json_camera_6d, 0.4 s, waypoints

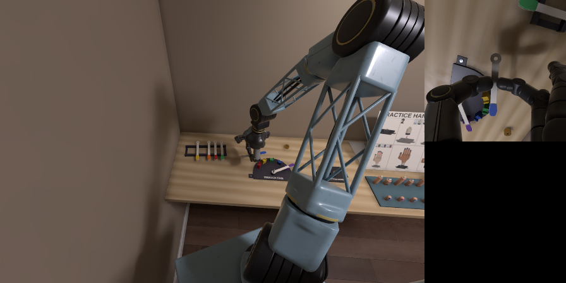R 193 68 1022, -5 67 74, -20 -73 65, 4, tips 0 -16 158, 30 101 174, 0 12 160, -30 100 173. Camera 868, 0 -68 -74
{"arm": {"position": [0.193, 0.068, 1.022], "rotation": [-0.978, 0.116, -0.172, -0.202, -0.729, 0.654], "gripper": 0.004, "thumb": [0.000, -0.016, 0.158], "index": [0.030, 0.101, 0.174], "middle": [0.000, 0.012, 0.160], "ring": [-0.030, 0.100, 0.173]}}

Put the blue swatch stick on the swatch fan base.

{"arm": {"position": [0.271, 0.083, 1.005], "rotation": [-0.807, 0.380, -0.453, -0.586, -0.615, 0.528], "gripper": 0.000, "thumb": [0.000, -0.012, 0.156], "index": [0.030, 0.102, 0.173], "middle": [0.000, 0.006, 0.157], "ring": [-0.030, 0.100, 0.173]}}
